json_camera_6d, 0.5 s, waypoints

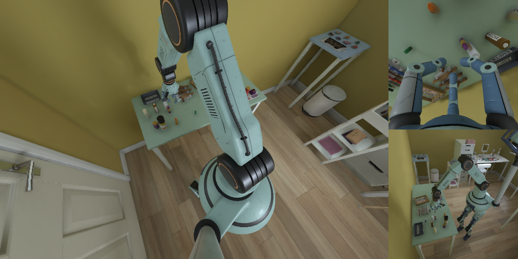R -133 -188 800, -3 40 92, -75 -62 25, 32, tips 0 -24 147, 21 12 147, -21 12 147. Base. Camera 744, 0 -47 -88
{"arm": {"position": [-0.133, -0.188, 0.800], "rotation": [-0.666, 0.675, -0.318, -0.745, -0.620, 0.245], "gripper": 0.032, "thumb": [0.000, -0.024, 0.147], "index": [0.021, 0.012, 0.147], "middle": [-0.021, 0.012, 0.147]}, "base": [0.000, 0.000, 0.000]}

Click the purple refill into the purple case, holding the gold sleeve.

{"arm": {"position": [-0.172, -0.166, 0.818], "rotation": [-0.715, 0.619, -0.325, -0.699, -0.632, 0.335], "gripper": 0.032, "thumb": [0.000, -0.024, 0.147], "index": [0.021, 0.012, 0.147], "middle": [-0.021, 0.012, 0.147]}, "base": [0.000, 0.000, 0.000]}
